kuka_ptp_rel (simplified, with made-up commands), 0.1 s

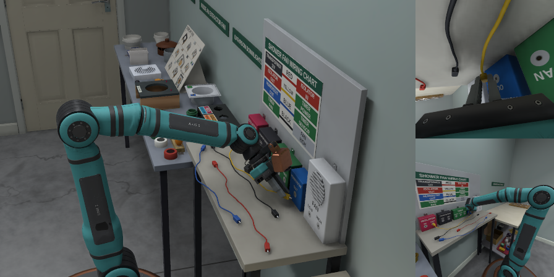R joints -8 -12 120 -50 51 80, 629 -57 49, 52 -53 -67, 72 70 0, 14. Camera 137 -1502 1019, 14 88 -46, 99 -16 0

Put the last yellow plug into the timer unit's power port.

PTP_REL {A1 -1.07, A2 -1.10, A3 0.67, A4 1.38, A5 -1.95, A6 -3.32}
GRIP(0.0)
